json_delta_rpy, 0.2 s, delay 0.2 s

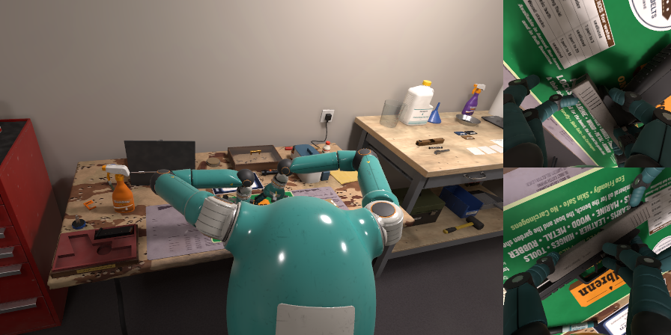R 456 52 40, -9 27 -96, 13 96 26, 63, tips 0 -50 145, 12 30 146, -12 30 144. L 415 150 17, 4 -1 -100, 97 -24 5, 67, tips 0 38 132, 12 -74 141, -12 -19 132. Base. Camera -585 216 943, 84 -7 -54, -2 -100 9

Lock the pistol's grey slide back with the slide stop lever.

{"right": {"position": {"x": -6.4, "y": -0.7, "z": 1.9}, "rotation": {"roll": 0.4, "pitch": 0.9, "yaw": -1.7}, "grip": 0.38, "thumb": {"thumb_x": 0.0, "thumb_y": -6.0, "thumb_z": 1.4}, "index": {"index_x": 0.0, "index_y": 2.0, "index_z": 1.1}, "middle": {"middle_x": 0.0, "middle_y": 1.6, "middle_z": 1.3}}, "left": {"position": {"x": 10.4, "y": 5.9, "z": 1.3}, "rotation": {"roll": -0.9, "pitch": -0.8, "yaw": 5.7}, "grip": 0.38, "index": {"index_x": 0.0, "index_y": 4.6, "index_z": 0.1}}}
